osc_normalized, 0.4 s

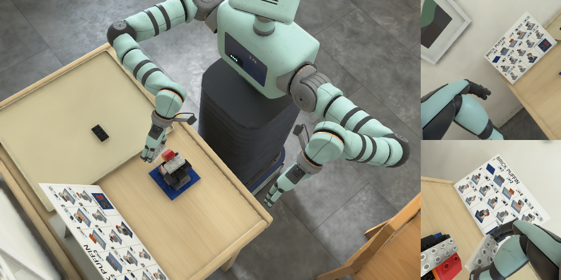R 511 25 1031, 0 0 -100, 98 20 0, 58, tips 13 4 105, 18 75 106, 4 75 105. L 399 395 1218, 0 0 -100, -100 0 0, 81, tips 13 10 103, 18 -89 104, 3 -90 105. Base. Camera 876 514 2324, -36 -28 -89, -72 69 7

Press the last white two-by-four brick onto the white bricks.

[-0.193, 0.269, -0.051, -0.004, -0.011, -0.354, -0.09, -0.011, 0.001, 0.000, 0.000, 0.000, 0.000, 0.000, 0.000, 0.000, 0.000, 0.002, -0.001, 0.000, 0.000, 0.000, -1.00, 0.000, 0.000, 0.000, 0.000, 0.000, 0.000, 0.000, 0.000, 0.000, 0.000, 0.000, 0.000]
